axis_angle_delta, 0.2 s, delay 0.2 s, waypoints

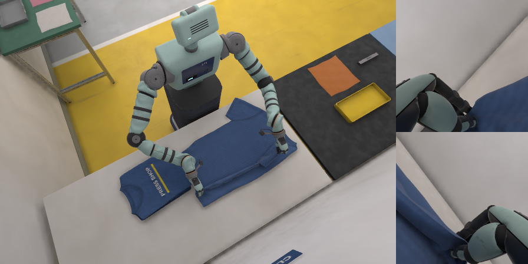R 631 -280 854, 50 -14 -86, 86 0 50, 0, tips 10 31 105, 18 39 104, 3 39 105. L 652 208 923, 26 0 -97, -97 0 -26, 0, tips 13 -27 104, 18 -39 104, 3 -36 104. Base. Camera 727 -314 2051, -33 15 -93, 47 88 -3

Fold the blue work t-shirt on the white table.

right position: 0.0 0.0 0.0; rotation: -0.01 0.89 0.45 0.6; thumb: 0.7 3.3 -1.7; index: -0.4 -2.0 -1.2; middle: 0.1 -1.0 -0.6
left position: -1.2 0.0 0.0; thumb: 0.4 -3.0 -1.3; index: -0.3 2.0 -1.1; middle: 0.2 0.8 -0.5
base: 0.0 0.0 0.0
